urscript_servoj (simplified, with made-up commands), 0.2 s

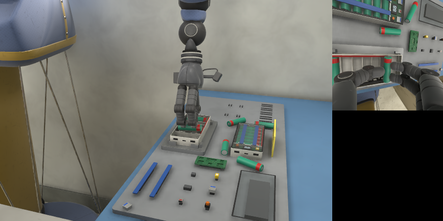R joints 107 19 -133 115 -70 -2 -83, 649 -201 58, 4 -35 -94, -12 -93 34, 11, tips 0 -18 159, 15 15 160, -15 15 160. Torso joints 730. Base. Camera 739 -1048 433, -17 92 -36, 98 18 0
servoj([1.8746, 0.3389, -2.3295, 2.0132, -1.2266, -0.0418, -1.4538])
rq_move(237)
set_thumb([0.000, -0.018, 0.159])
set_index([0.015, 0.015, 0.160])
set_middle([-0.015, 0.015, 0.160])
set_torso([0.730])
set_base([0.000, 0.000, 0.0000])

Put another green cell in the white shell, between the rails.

servoj([1.8723, 0.3371, -2.3292, 2.0124, -1.2263, -0.0426, -1.4513])
rq_move(255)
set_thumb([0.000, -0.015, 0.156])
set_index([0.015, 0.011, 0.159])
set_middle([-0.015, 0.010, 0.158])
set_base([0.000, 0.000, 0.0006])
